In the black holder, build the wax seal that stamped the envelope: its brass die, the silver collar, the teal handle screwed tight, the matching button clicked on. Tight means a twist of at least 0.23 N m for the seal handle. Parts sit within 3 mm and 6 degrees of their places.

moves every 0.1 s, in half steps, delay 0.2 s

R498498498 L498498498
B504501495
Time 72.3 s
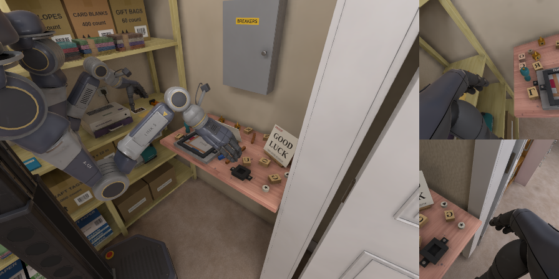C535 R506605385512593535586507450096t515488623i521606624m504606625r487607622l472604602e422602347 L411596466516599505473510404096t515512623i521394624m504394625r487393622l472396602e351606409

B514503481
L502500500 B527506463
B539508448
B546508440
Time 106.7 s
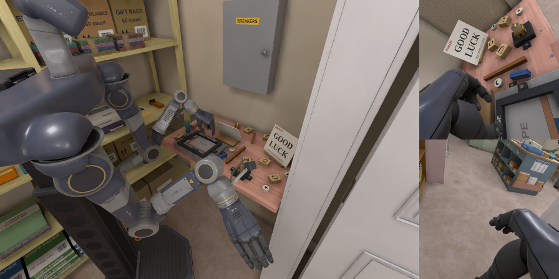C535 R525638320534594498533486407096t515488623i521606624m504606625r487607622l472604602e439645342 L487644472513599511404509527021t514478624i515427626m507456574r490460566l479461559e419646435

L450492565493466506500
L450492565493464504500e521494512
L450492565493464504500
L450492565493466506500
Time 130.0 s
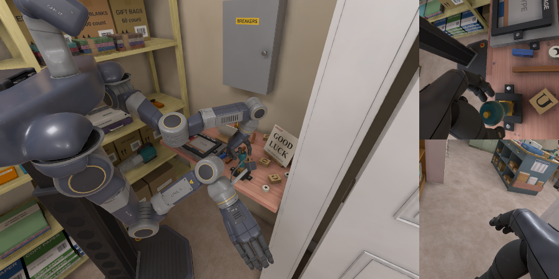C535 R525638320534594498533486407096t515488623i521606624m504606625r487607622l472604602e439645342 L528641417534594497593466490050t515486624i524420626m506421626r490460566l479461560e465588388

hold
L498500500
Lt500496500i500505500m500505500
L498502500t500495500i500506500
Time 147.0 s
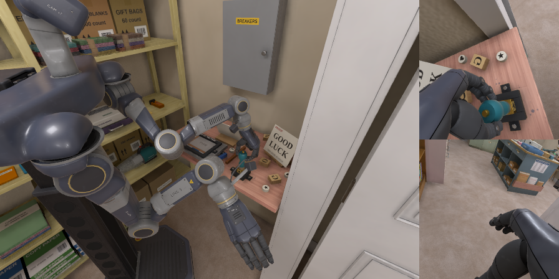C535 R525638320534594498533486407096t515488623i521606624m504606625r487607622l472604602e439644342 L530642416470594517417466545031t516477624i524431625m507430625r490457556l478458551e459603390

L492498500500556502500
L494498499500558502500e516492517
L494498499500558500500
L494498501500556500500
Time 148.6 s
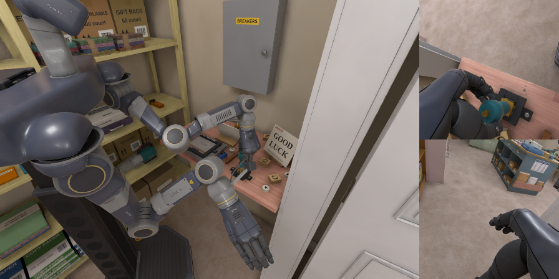C535 R525638320534594498533486407096t515488623i521606624m504606625r487607622l472604602e438644342 L529642416491594533473466590035t515479624i525429625m507428626r490457556l478458551e463603395

L503498504502434500500t500508500i499491500m500492500r500502504l500502504
L503498504500412500500t499505500i499493500m500494500r500501504l500501503
L501500506500402500500i499497500m500497500r500502507l501502506e483498475
L501500506500400500500l501500503
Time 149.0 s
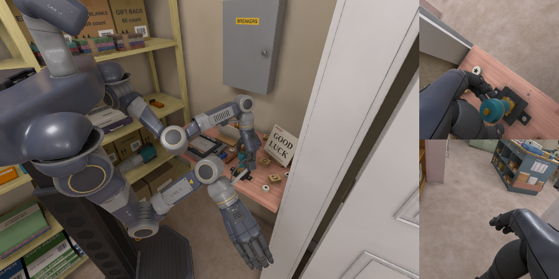C535 R525638320534594498533486407096t515488623i521606624m504606625r487607622l472604602e439644342 L530642416476594525434465566050t515486624i524421626m507421626r490459559l478460553e461604392

L501498506500400500500r500501505l500500503
L500498508500402500500r500500502l500500502
L497498507500402500500r500500502e485496478
L495498507500400500500
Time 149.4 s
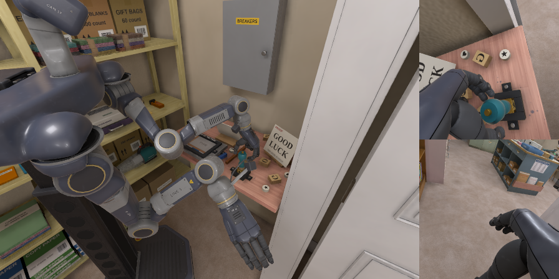C535 R525638320534594498533486407096t515488623i521606624m504606625r487607622l472604602e438644342 L530642417465594504407465512050t515486624i524421626m507421626r490460565l478460557e457604387

L495498505500400500500l500500501
L495498505500400500500
L495500505500400500500e500486492
L493500506500400500500l501501501
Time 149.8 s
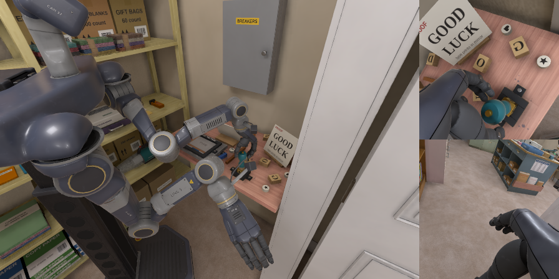C535 R525638320534594498533486407096t515488623i521606624m504606625r487607622l472604602e439645342 L529642417471594480424465445050t515486624i524421626m507421626r490460566l478460559e454603384

L493498504500400500500
L490498502500400500500
L490498502500402500500e517476505
L492498500500402500500e522472508
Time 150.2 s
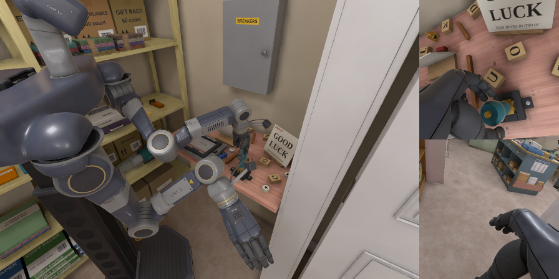C535 R525638320534594498533486407096t515488623i521606624m504606625r487607622l472604602e439644342 L529642417496594465490465407050t515486624i524421626m507421626r490460566l479461560e455600383

L492498500500400500500e525470511
L492500500500400500500e525470513
L493500497500400500500
L493498497500400500500
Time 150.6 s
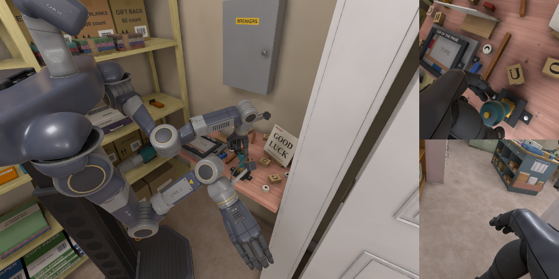C535 R525638320534594498533486407096t515488623i521606624m504606625r487607622l472604602e438644342 L529642417521594472556465425050t515486624i524421626m507421626r490460566l479461560e460594384

L495498495498400500500
L495500495498406500500e520474518
L495498497500442500500
L496498499500480500500
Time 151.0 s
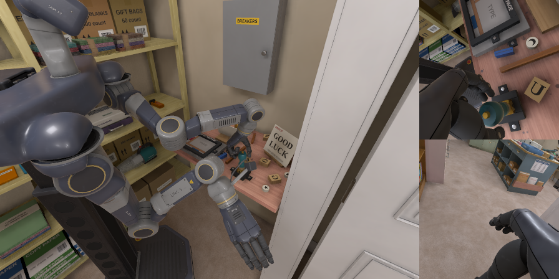C535 R525638320534594498533486407096t515488623i521606624m504606625r487607622l472604602e439644342 L528642417534594493592465482050t515486624i524421626m507421626r490460566l479461560e464588388

hold
hold
Lt500495500i500505500m500506500
L500500502
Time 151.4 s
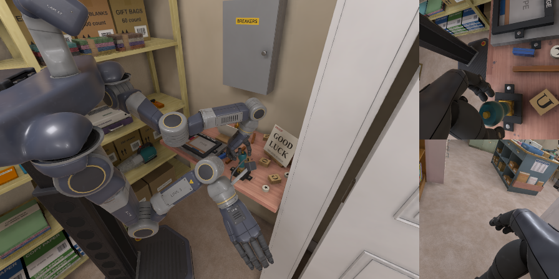C535 R525638320534594498533486407096t515488623i521606624m504606625r487607622l472604602e439644342 L528642417534594496593466491050t515486624i524421626m507421626r490460566l479461560e465588388

Lt500495500i500505500m500506500
Lt500496500i500506500m500506500
Lt500496500i500506500m500506500
Lt500496500i500506500m500501500
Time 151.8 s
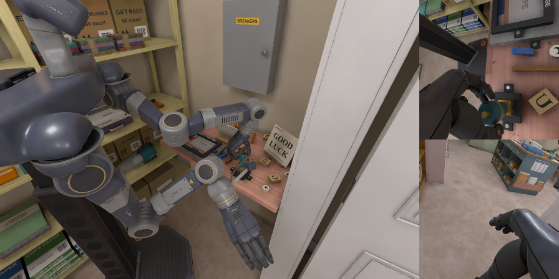C535 R525638320534594498533486407096t515488623i521606624m504606625r487607622l472604602e439644342 L529642417534594496593465490038t515481624i524428626m507428626r490460566l479461560e465588388

Lt500501500i500506500
L498498500t501485497i499507498m499509497r500500499l500500499
Lt502472492i498513496m499516494r500500497l500500497
Lt503469490i498513495m499516494l501500497
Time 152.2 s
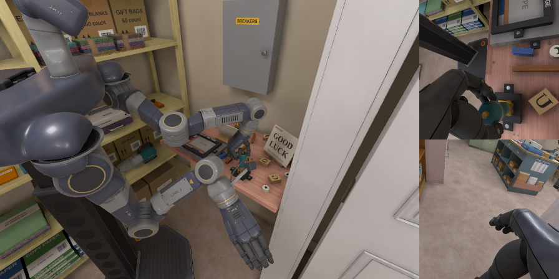C535 R525638320534594498533486407096t515488623i521606624m504606625r487607622l472604602e439644342 L528642417534594496593465490035t515480624i524432626m507429626r490460566l479461560e465588388

Lt503470491i498515496m499517494r500500497
Lr500500497l501499497
Li498515496
Lr500500497l500500498
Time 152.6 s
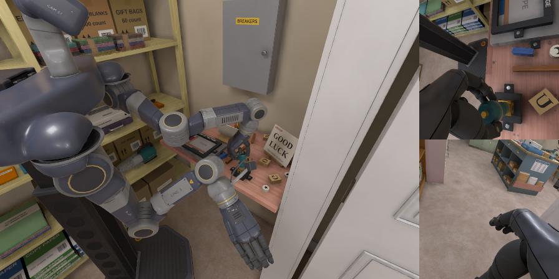C535 R525638320534594498533486407096t515488623i521606624m504606625r487607622l472604602e439644342 L528642417534594496593466490032t515478624i524432626m506430626r490460562l479461556e465588388

Lr500500497l500500498
hold
hold
L498496500m500517494r500499498l500499498
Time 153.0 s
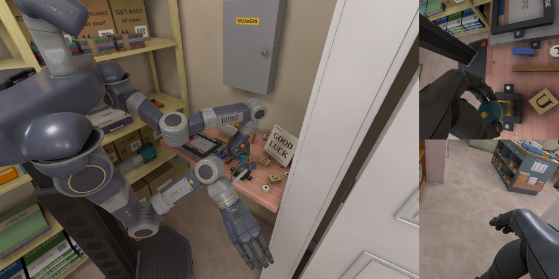C535 R525638320534594498533486407096t515488623i521606624m504606625r487607622l472604602e439644342 L528642417534594496593466490032t515478624i524432626m506430626r491460558l479460553e465588389

hold
hold
L498496500500524498500r499499499l500499499
L498496502502548498500
L498498502502556498500e487512488
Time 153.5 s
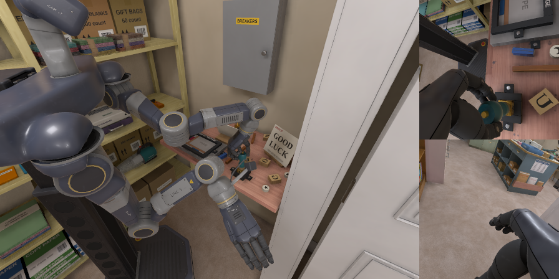C535 R525638320534594498533486407096t515488623i521606624m504606625r487607622l472604602e439644342 L529642417534594493593466484032t515478624i524432626m506430626r490459557l479459551e465588388

L499498504500558498500t502471491i498516495r500498499
L499496504500558500500t502469490i498517495
L501496504500558500500t502471491i498516495
L501498504500558498500
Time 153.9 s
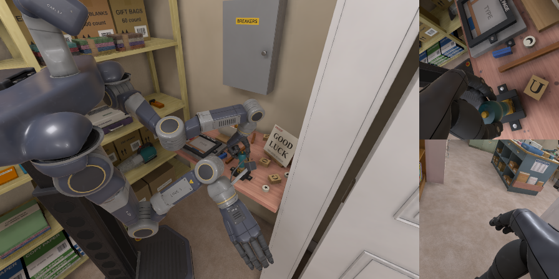C535 R525638320534594498533486407096t515488623i521606624m504606625r487607622l472604602e438644342 L529642417528594480577466446032t515478624i524432626m506430626r490457556l478459551e462591386

L501498504500558498500e488512490
L500498502500558498500
L500496502500558500500
L500496502500558500500
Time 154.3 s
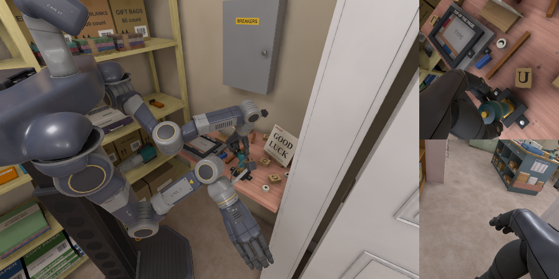C535 R525638320534594498533486407096t515488623i521606624m504606625r487607622l472604602e439644342 L529642417516594469542465416032t515478624i524432626m506430626r490457556l478459551e459595384

L502498500498558500500
L502498502498558498500e491510496
L500496502500558498500
L500498500500558500500
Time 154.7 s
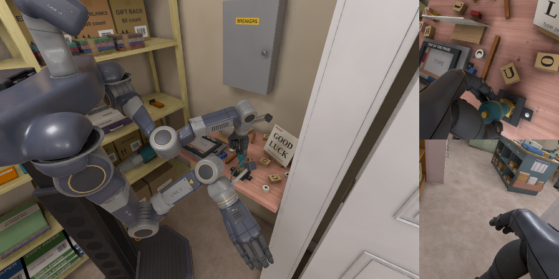C535 R525638320534594498533486407096t515488623i521606624m504606625r487607622l472604602e439644342 L529642417501594465503465406032t516478624i524432625m506430626r490457556l478459551e456598383

L502498498500558500500
L502496500500558500500
L500496500500558500500e498502498
L500498500498558500500
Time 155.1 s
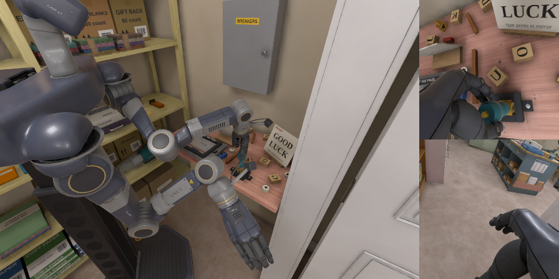C535 R525638320534594498533486407096t515488623i521606624m504606625r487607622l472604602e439644342 L529642417488594468468466412032t516478624i524432625m506430626r490457556l478459551e455601383

L502496498498558498500t501471491
L500496498500558498500
L500498498500558500500
L500498498500558500500
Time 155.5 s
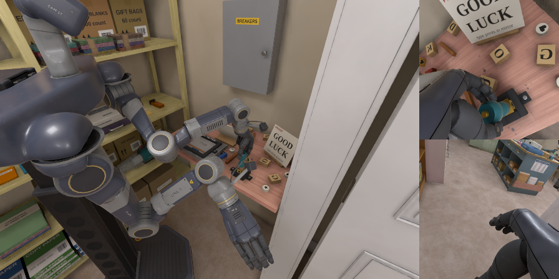C535 R525638320534594498533486407096t515488623i521606624m504606625r487607622l472604602e439644342 L530642417475594476433465434032t515478624i524432625m506430626r490457556l478459551e454602383

L500498498500558500500e507496507
L497496496500558500500
L497496496498558500500
L497498496498558500500
